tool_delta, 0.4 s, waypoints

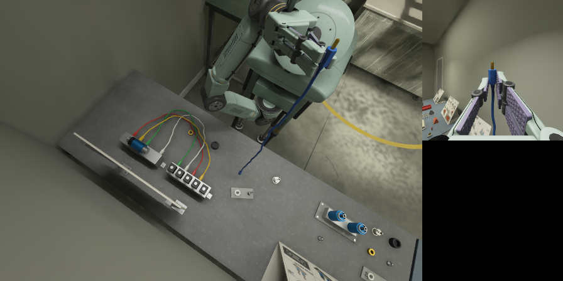R 200 239 247, 17 -29 -94, -98 0 -18, 14. Base. Camera 968, 6 93 36, 100 -7 0

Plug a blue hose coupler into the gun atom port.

R471499454491480485486 B500500500
